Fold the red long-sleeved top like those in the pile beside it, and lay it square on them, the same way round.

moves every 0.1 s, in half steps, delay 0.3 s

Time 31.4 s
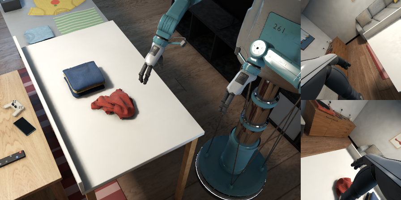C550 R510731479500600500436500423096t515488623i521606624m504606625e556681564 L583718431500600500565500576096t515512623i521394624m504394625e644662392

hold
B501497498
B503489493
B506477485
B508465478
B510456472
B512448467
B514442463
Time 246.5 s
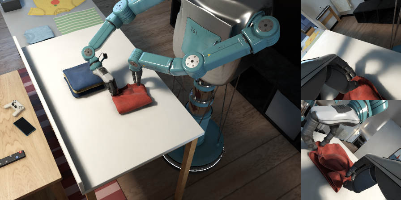C550 R460786500522594474561466429015t515532625i521562626m504562626e474718575 L492785518507597475526474407013t515467624i521439626m504439625e554714476

Ri500503500
Lm500498500
Rm500501500
Rm500500501
Ri500499500
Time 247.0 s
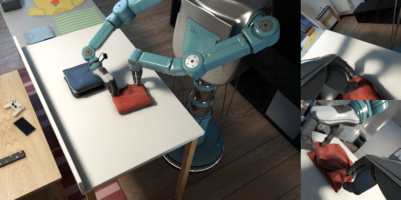C550 R460786500522594474561466429022t515530624i521567625m504566625e474718575 L492785518507597475526474407020t515471625i521436626m504436625e554714476

R500498500m499499501 L500498500
R499494502m499498500 L500492500
R497488503i500499500m500498500 L500488500
R495484503i500499500 L502486501
R498482501i500499500 L502484501501500498500
R498482501 L501482498
R497480503 L500480500
R499480502 L500480500
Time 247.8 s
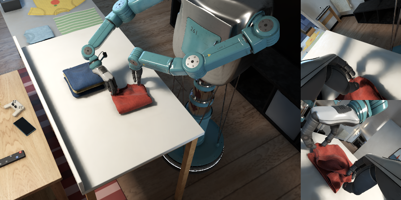C550 R460784501522594474561466429021t515529624i521565625m504565626e473717576 L492783518507597475526474407020t515471625i521436626m504436625e553714475

R499478502 L500478500
R499476502 L501476498
R501476498502500501500t500498500i500502500m500502500 L501476496499498502500t500502500i500498500m500498500e499488479
R503474495507504506500 L504474493504494509500e508492456
R509470490511510511500t500497500i500503500m500503500 L507472488507490514500t500503500i500497500m500497500
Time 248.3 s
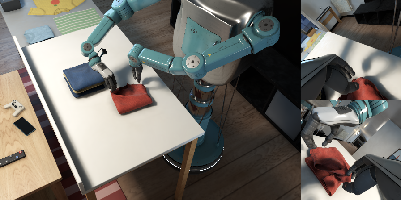C550 R460778501522594474561466429020t515529624i521564625m504564626e472714579 L492778518507597475526474407020t515471625i521436626m504436625e553712473

R515466483513514514500 L510468480509488519500
R518468478513514514500t501497500i500503500m500503500e485464517 L511468474509486519500t501503500i500497500m500497500
R520470472511512513500t501497500i500503500m500503500 L512470470509486519500t501503500i500497500m500497500
R522474471511512513500t500497500i500503500m500503500 L513474466509486519500m500497500
R524478471513514514500t500497500i500503500m500503500 L513480466509486519500t500503500i500497500m500497500
